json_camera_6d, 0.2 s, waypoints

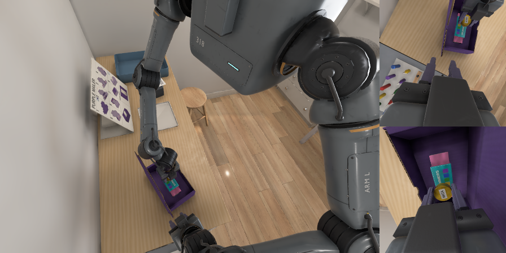R -101 243 864, -6 57 82, -81 45 -37, 42. L -43 342 644, -34 16 93, 81 -44 38, 35. Base. Camera 930, 6 -58 -81
{"right": {"position": [-0.101, 0.243, 0.864], "rotation": [0.579, 0.689, -0.436, -0.814, 0.451, -0.366], "gripper": 0.042}, "left": {"position": [-0.043, 0.342, 0.644], "rotation": [-0.471, -0.882, -0.024, 0.812, -0.444, 0.379], "gripper": 0.035}, "base": [0.000, 0.000, 0.000]}

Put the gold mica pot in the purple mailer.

{"right": {"position": [-0.105, 0.264, 0.891], "rotation": [0.578, 0.686, -0.443, -0.814, 0.447, -0.371], "gripper": 0.058}, "left": {"position": [-0.042, 0.340, 0.644], "rotation": [-0.480, -0.877, -0.031, 0.804, -0.454, 0.385], "gripper": 0.035}, "base": [0.001, 0.001, 0.000]}
